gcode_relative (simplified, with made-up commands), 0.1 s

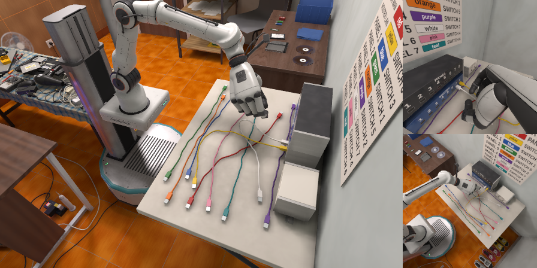R 782 -119 109, 51 8 -86, 22 -98 4, 8, tips 24 46 155, 25 88 157, 9 62 105, -14 57 94, -31 56 84. Base. Camera 835 -800 698, -29 62 -73, 93 37 -5

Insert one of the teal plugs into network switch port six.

G91 G1 X-6.3 Y13.4 Z-0.9 A0.3 B0.2 C6.0 S7.4
